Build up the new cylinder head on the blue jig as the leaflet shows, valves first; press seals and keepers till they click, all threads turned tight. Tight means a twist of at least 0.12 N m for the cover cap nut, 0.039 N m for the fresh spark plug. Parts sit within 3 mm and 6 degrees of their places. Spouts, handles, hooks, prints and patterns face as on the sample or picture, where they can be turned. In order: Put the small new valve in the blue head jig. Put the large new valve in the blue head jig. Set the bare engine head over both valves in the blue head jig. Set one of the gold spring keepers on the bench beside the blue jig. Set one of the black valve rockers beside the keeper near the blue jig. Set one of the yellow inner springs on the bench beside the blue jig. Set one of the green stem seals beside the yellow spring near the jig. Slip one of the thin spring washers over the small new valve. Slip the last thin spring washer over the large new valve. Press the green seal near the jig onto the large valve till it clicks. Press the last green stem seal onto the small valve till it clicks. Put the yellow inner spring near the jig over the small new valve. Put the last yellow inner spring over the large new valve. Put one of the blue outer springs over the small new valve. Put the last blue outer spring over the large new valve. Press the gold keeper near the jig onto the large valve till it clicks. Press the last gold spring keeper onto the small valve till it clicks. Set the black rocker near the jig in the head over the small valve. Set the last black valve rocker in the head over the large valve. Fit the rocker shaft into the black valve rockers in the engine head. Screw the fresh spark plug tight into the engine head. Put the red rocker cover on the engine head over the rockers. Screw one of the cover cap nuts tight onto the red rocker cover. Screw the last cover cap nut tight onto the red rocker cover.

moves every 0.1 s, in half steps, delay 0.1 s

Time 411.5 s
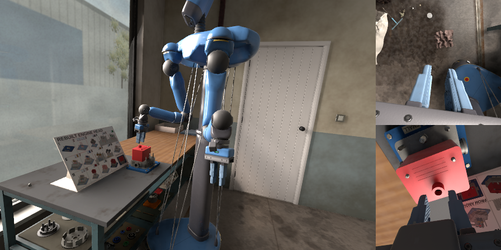C509 R423586552489599506455500411032e500538585 L534575401501598482420511559024e535545487

hold
hold
hold
B503501504
B510504517
B519508534
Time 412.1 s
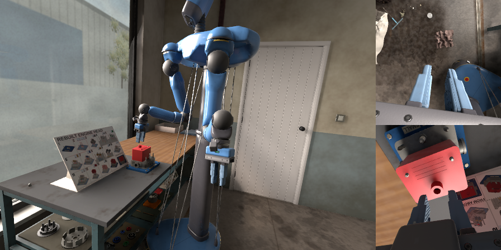C509 R423585551489599505456500410032e500538584 L535575401501598482419511558024e535545486

B527511548
B532514557
B534515560
B531514557
B526512548
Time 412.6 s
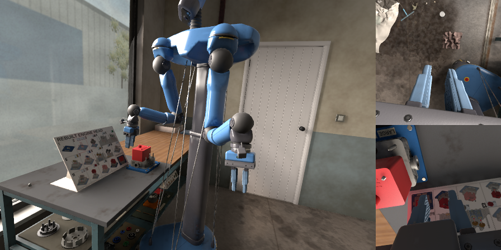C509 R414585515488599503474500403032e485538566 L554575391505598483409511541024e537545476

B518508535
B508504517
B504500509
B509498515
B519496530
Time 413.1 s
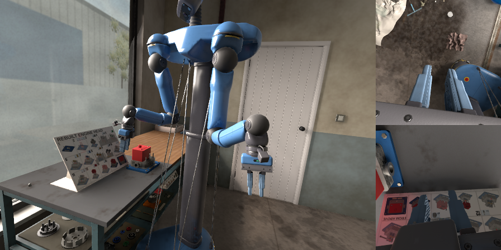C509 R414585499488599502483500401032e477538554 L565575389506598483406511532024e540545470

B528496543
B534496551
B536496553
B535496551
B530496546
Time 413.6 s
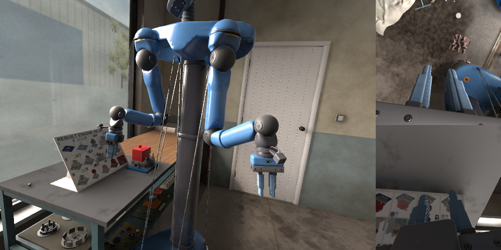C509 R406586470488599500501500400032e462538537 L574575387509598485402511515024e537545465

B522497537
B513498523
hold
hold
hold
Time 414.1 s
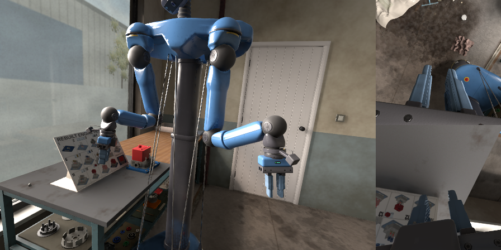C509 R406585454488599499510500401032e452538524 L581575388510598486401511506024e535545460

hold
hold
hold
R488504488502504501494
R474510480503510503500
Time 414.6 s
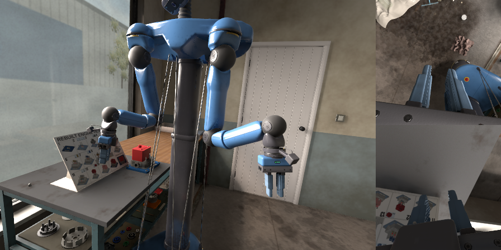C509 R405585455488599499510500400032e453538524 L581575389510598485401511506024e535545461

R455516469504516506500
R437522459506520507500
R423526451507524510500
R413530449508528512500
R405530452508528512500
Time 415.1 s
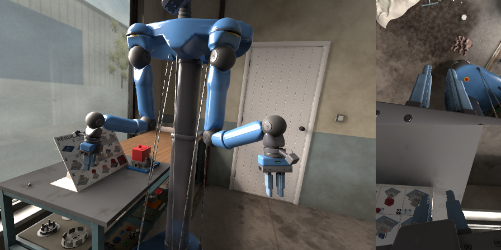C509 R389591444482598507491506401026e445543509 L581575389510598485401511506024e535545461

R403528457507528514500
R402528466506528516500
R399528475506528516500
R396526489504528515500
R394522504504526517500
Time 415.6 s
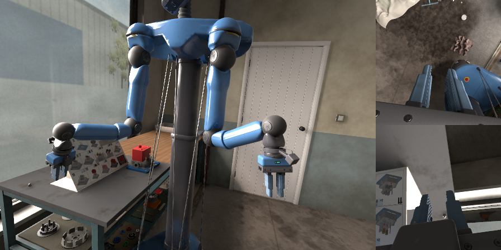C509 R362600435473594520464509407026e430545487 L581575389510598485401511506024e535545461

R393520519505526518500
R397522531505526518500
R401524542503526519500
R403526547502526521500
R407528553501522518500
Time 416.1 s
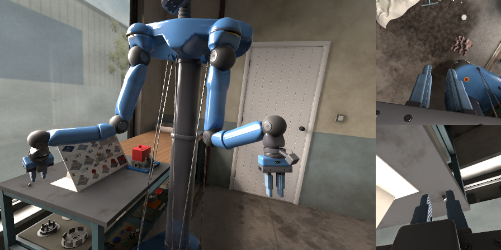C509 R334606442465588531441505420026e415542476 L581575388510598485401511506024e535545461

R412532557500516515500
R420534559500510509500
R430534555
R444530548
R458526541
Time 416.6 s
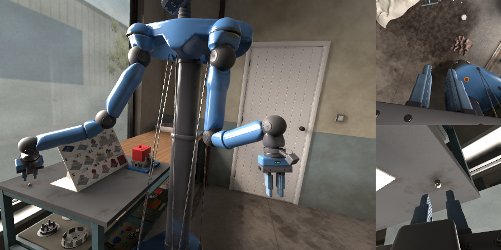C509 R312615457462585536432500427026e400536472 L581575389510598485401511506024e535545461

R472518529
R481510518
R492506509
hold
hold
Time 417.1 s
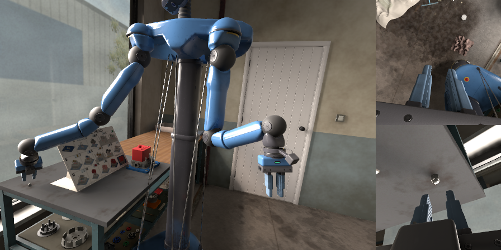C509 R306619463461585536432500427026e392532472 L581575389510598485401511506024e535545461

hold
hold
R500512500
R499526502
R499528502
R499524502
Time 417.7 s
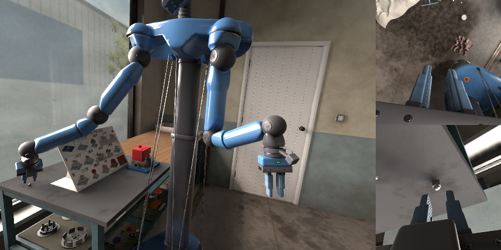C509 R306622463461585536432500427026e390531471 L581575389510598485401511506024e535545461

R500520500
R500514500
R500508500499500502500
hold
hold
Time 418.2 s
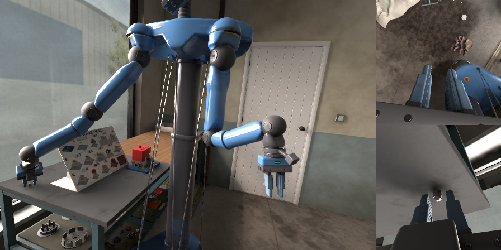C509 R306627463461585536432500427026e385527469 L581575389510598485401511506024e535545461

R500498500500500500474
hold
hold
hold
hold
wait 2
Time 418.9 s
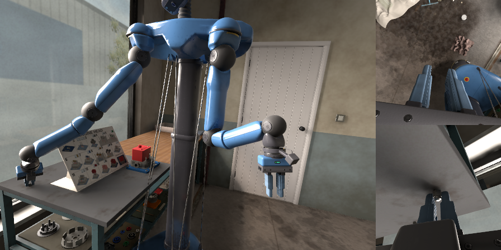C509 R306627463461585536432500427011e385527469 L581575389510598485401511506024e535545461

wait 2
R502486496501496498500
R505470493500490496500
R517458481499482493500
R528448466497474492500
R544448449498468490500
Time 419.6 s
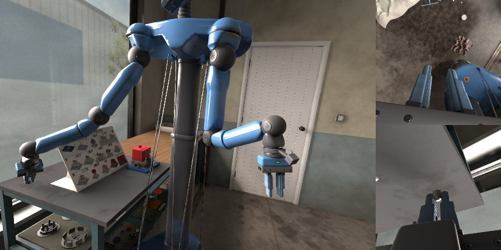C509 R307621461461586532438501422011e394533473 L581575389510598486401511506024e535545461

R555452439498466490500
R565458437498464490500
R571462442497464492500
R577466449497464492500
R581468455496464494500
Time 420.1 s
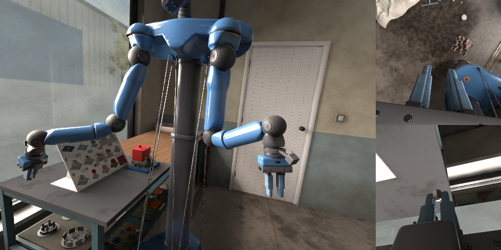C509 R322608445460590517466503406011e412541478 L581575388510598486401511506024e535545461

R586468459496462494500
R587470462495462496500
R588472464496464498500
R590474470496464498500
R592474475496462498500
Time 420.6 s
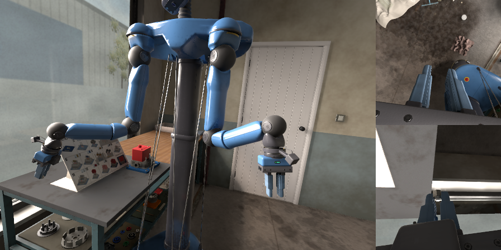C509 R346599434460592500500500400011e429545487 L581575389510598485401511506024e535545461

R593474482497462501500
R594476489497464503500
R595478492496464505500
R596478496495462507500
R594478500495462507500
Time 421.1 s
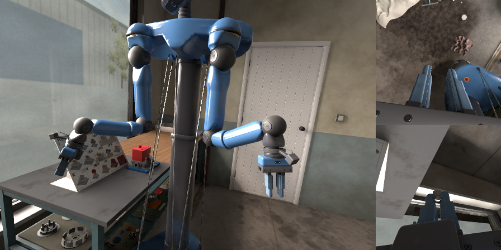C509 R371592430461591484535498406011e442544503 L581575389510598486401511506024e535545461

R595480502495464507500
R593482506497464507500
R590482509496466509500
R583484510496470509500
R572488510497478507500
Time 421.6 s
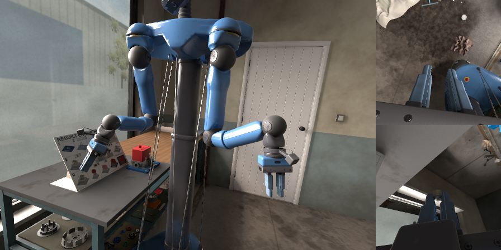C509 R397586431462587468564499423011e446538525 L581575389510598486401511506024e535545461

R558490508497488503500
R541494507
R526496505500498500500
R514498502
hold
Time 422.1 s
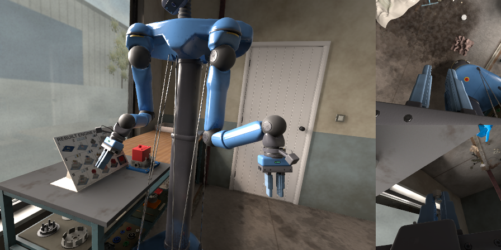C509 R411583433463585462572500431011e436534536 L581575389510598485401511506024e535545461

hold
hold
hold
B498500500
B491500496
B479501489
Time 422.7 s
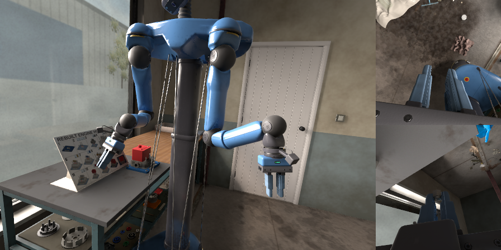C509 R412583434463585462572500431011e436534536 L581575389510598486401511506024e535545461

B465502482
B453502477
B444503473
B440503470
B442503470
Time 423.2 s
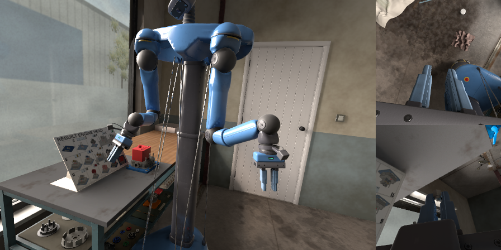C509 R415584458461585465567500426011e447534559 L580575401509598485401511513024e540545476

B448503473
B457503478
B469502484
B483500491
B493499495
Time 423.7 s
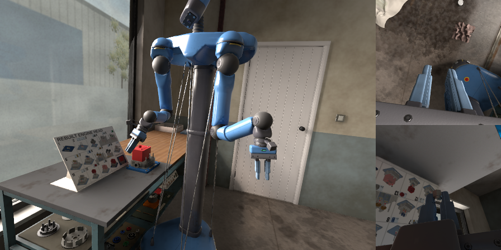C509 R423583491457584468560500420011e463534587 L583575419508598484403511522024e549545497

B489497494
B475494487
B460491480
B449489474
B442488471
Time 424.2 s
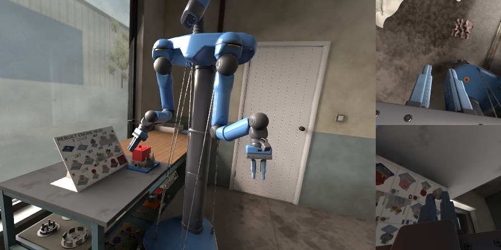C509 R423584502456585471557501418011e468535600 L579576423507599485404511526024e550545506

B440488470
B443489472
B451490475
B462492479
B475495485
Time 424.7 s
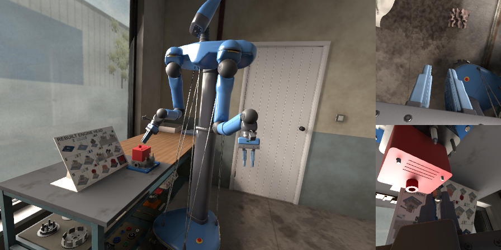C509 R431583545453584474548500412011e486534634 L578575451505598482407511536024e557545532

B488498493
hold
hold
hold
hold
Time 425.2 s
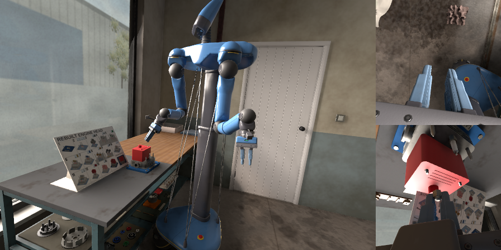C509 R433583553452585476545500411011e490534642 L578575454505598483408511539024e558545537

hold
hold
hold
hold
hold
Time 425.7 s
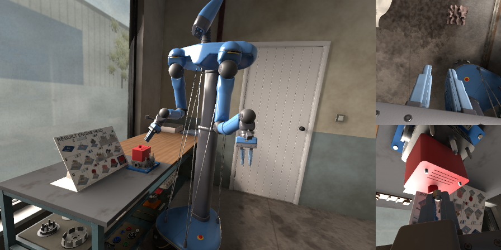C509 R433583554452585476545500411011e490534642 L578575455505598483408511539024e558545537

R500508504
R501514512
R505518518
R505520518500498500500
R503520512
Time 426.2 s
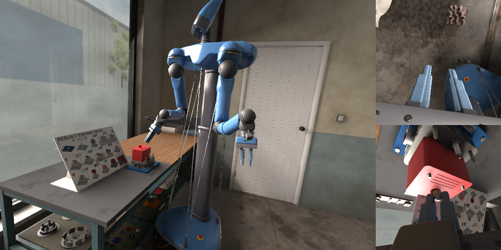C509 R433586555453585476545500411011e491533643 L577575454505598483408511539024e558545537

R502514506
R500508500
hold
hold
hold
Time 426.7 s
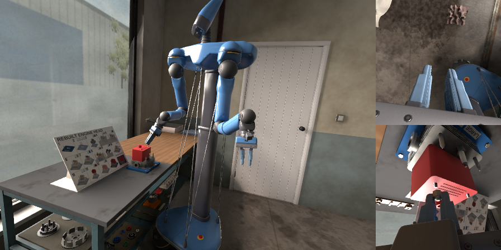C509 R434589557453585476546500411011e493532645 L577575454505598483408511539024e558545537

R500498502
hold
R500504500
R500510502498500498500
R500512502
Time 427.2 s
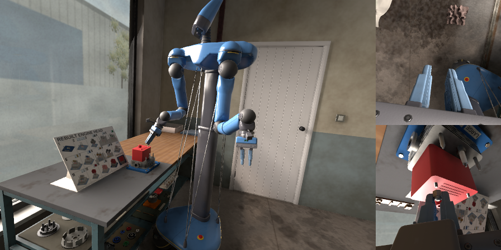C509 R434590557453585476546500411011e493532644 L577575454505598483408511539024e558545537

R500512502498500500500
R500508502
R500504502
hold
hold
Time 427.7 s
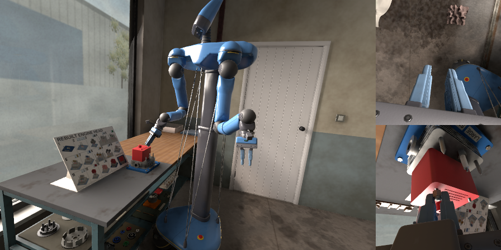C509 R434592557453585475546499411011e494532645 L578575454505598483408511539024e558545537

R500500502500500500510
R500500502500500500507
hold
hold
hold
hold
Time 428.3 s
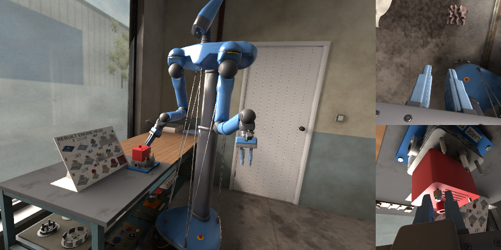C509 R434592558453585475546499411019e494532645 L577575454505598483408511539024e558545537

R500500498502500496500
R502502500507500488500
R502502500512500479500
R504504502514500473500
R504504502516500469500
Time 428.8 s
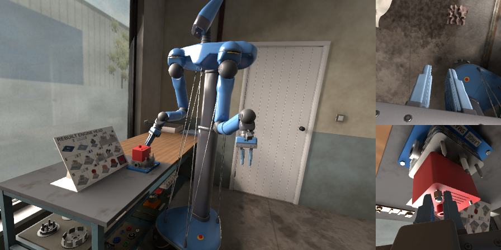C509 R434593558461590479546499411018e496534640 L577575454505598483408511539024e558545537

R504506502518500467500
R504506502516500467500
R506504502516500469500
R504502502516500473500
R504502502512500479500
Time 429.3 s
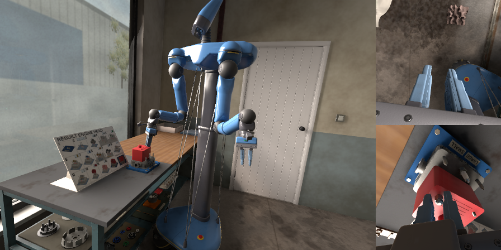C509 R436594558489599493546499411018e493541624 L577575454505598483408511539024e558545537

R502502502507500484500
hold
hold
hold
hold
R502500500
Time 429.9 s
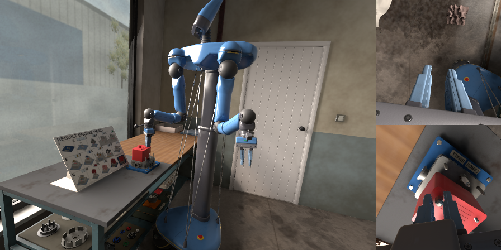C509 R436594559501600499546499411018e489543618 L577575454505598483408511539024e558545537

R502500498500500500490
hold
R502498500
hold
hold
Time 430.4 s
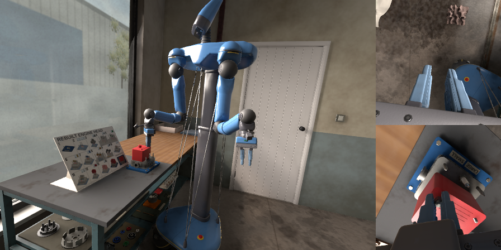C509 R436594559501600499546499411012e489543618 L577575454505598483408511539024e558545537

hold
R500498500500504500500
R500498500500526500500
R500498500500554500500
R500498500500580500500
R500498500500598500500
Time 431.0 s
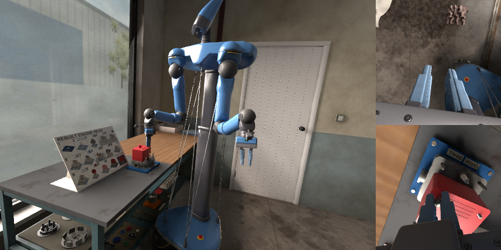C509 R436594559501600499527499404012e489543618 L577575454505598483408511539024e558545537

R500498500500606500500
R500498500500608498500
R500498500500608498500
R500498500500608498500
R500498500500608498500
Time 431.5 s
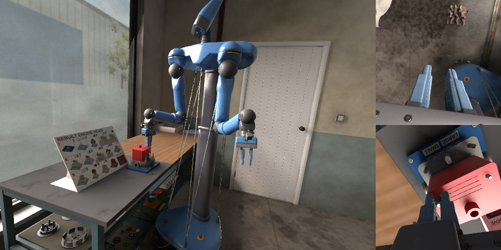C509 R436594559500600499435500424012e489542618 L577575454505598483408511539024e558545537

R500498500500608498500
R500498500500608498500
R500498500500608498500
R500498500500608498500
R500498500500608498500
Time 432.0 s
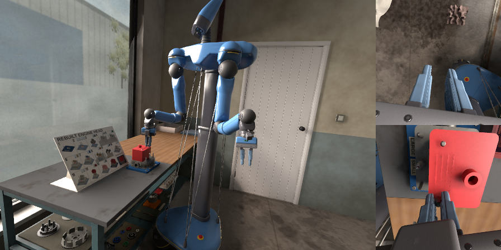C509 R436594559500600499401500516012e489542618 L577575454505598483408511539024e558545537

R500498500500608498500
R500498500500608498500
R500498500500608498500
R500498500500608498500
R500498500500608498500
